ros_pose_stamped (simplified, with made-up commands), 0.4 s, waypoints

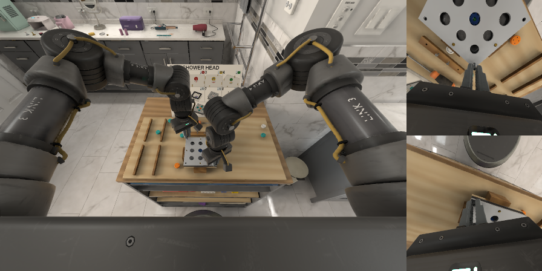R 375 -52 91, 0 0 -100, -54 84 0, 8. L 508 79 111, 0 0 -100, -54 84 0, 8. Base. Head 0 54. Camera 123 0 645, 58 0 -81, 0 -100 0
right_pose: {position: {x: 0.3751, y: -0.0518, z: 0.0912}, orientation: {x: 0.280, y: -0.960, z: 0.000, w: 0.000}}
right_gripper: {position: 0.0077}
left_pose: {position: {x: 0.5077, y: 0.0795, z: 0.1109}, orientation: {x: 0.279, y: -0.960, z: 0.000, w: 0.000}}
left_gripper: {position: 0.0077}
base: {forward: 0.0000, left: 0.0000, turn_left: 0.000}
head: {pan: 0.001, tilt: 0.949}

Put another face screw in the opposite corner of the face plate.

right_pose: {position: {x: 0.3753, y: -0.0523, z: 0.0899}, orientation: {x: 0.279, y: -0.960, z: 0.000, w: 0.000}}
right_gripper: {position: 0.0000}
left_pose: {position: {x: 0.5081, y: 0.0793, z: 0.1056}, orientation: {x: 0.279, y: -0.960, z: 0.000, w: 0.000}}
left_gripper: {position: 0.0000}
base: {forward: 0.0000, left: 0.0000, turn_left: -0.001}
head: {pan: 0.004, tilt: 0.945}
